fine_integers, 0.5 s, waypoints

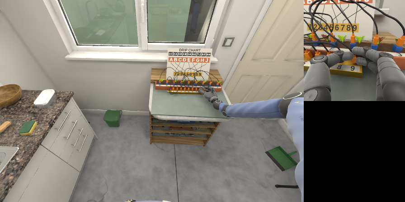R 1072 -476 903, 98 11 -18, 10 -99 -6, 0, tips 0 -13 157, 15 4 159, -15 14 159. Base. Camera 132 -5 1711, 69 2 -73, 2 -100 0
107216,-47598,90311,-23368,-527,-19323,0,0,-1341,15722,1517,355,15875,-1517,1441,15917,0,0,0

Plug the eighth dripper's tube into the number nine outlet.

107337,-47723,90075,-23443,-551,-19318,0,0,339,14730,1517,-883,15134,-1517,-56,15212,6,0,4
